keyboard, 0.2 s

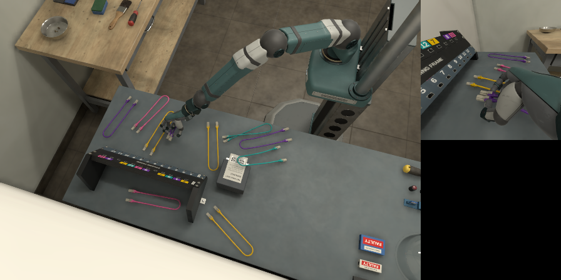R -243 1202 515, -22 73 -65, -90 10 42, 11, tips 17 29 106, 17 65 108, 6 45 63. Base. Camera 2090, -5 93 38, 100 5 0

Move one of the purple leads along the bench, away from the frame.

> d8 r38 w22 e1 x11
